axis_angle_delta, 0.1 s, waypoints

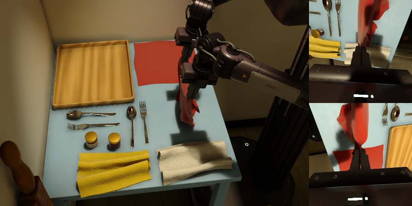R 323 -121 196, 20 0 -98, 98 0 20, 2. L 336 60 200, 20 -1 -98, -98 1 -20, 2. Base. Camera 549 809 1039, -8 -65 -75, -99 12 0

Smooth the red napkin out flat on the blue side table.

right position: 2.7 -0.5 3.6; rotation: -0.13 -0.99 0.01 2.9; gripper: 0.4
left position: 2.2 -0.1 3.5; rotation: 0.05 -0.99 0.15 3.1; gripper: 0.4
base: -0.1 0.0 0.0
